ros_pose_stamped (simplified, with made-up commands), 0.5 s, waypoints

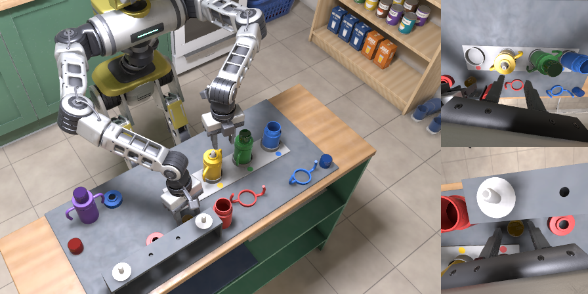R 612 -177 64, 24 3 -97, 13 -99 0, 54. L 520 8 189, 3 3 -100, 23 97 4, 42. Base. Camera 1141 -494 1185, -48 38 -79, 58 81 4
right_pose: {position: {x: 0.6116, y: -0.1766, z: 0.0644}, orientation: {x: -0.991, y: -0.064, z: -0.120, w: 0.008}}
right_gripper: {position: 0.0540}
left_pose: {position: {x: 0.5205, y: 0.0081, z: 0.1886}, orientation: {x: 0.114, y: 0.993, z: 0.019, w: 0.015}}
left_gripper: {position: 0.0421}
base: {forward: 0.0000, left: 0.0000, turn_left: 0.000}

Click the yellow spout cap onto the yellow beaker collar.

right_pose: {position: {x: 0.6116, y: -0.1767, z: 0.0644}, orientation: {x: -0.991, y: -0.064, z: -0.120, w: 0.008}}
left_pose: {position: {x: 0.5593, y: 0.0627, z: 0.1878}, orientation: {x: -0.391, y: 0.917, z: 0.027, w: 0.070}}
base: {forward: -0.0001, left: 0.0000, turn_left: 0.000}
